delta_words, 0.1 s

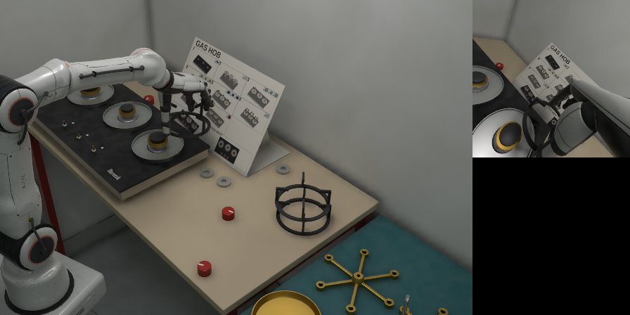R -162 1019 1525, 5 100 6, 54 -7 84, 130, tips 21 -5 178, 29 128 181, 6 165 171, -17 144 172, -40 141 149. Base. Camera 1187, 0 61 79, 100 0 0

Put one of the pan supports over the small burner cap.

R left 44 up 1 away 33 ccw 7 tipleft 1 close 15t499514502i500500500m501482503r500500500l500502499 B500500500
